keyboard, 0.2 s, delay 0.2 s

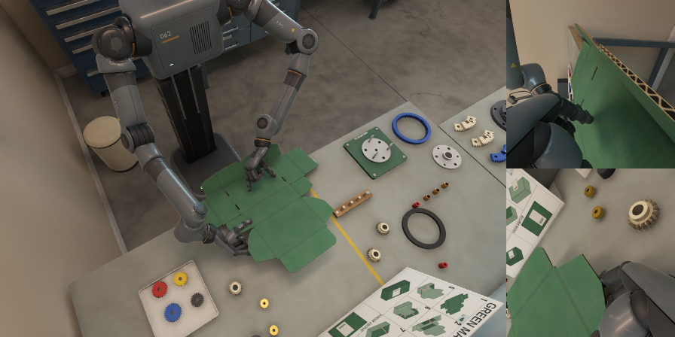R 12 961 256, 89 15 44, 24 67 -71, 58, tips 17 -4 124, 28 97 125, 6 44 75, -13 40 67. L 50 1000 480, 41 65 -64, 81 7 59, 68, tips 17 12 122, 29 -103 125, 6 -44 75, -13 -40 67. Base. Camera 1892, 1 88 47, 100 -2 0

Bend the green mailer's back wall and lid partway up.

R> x1
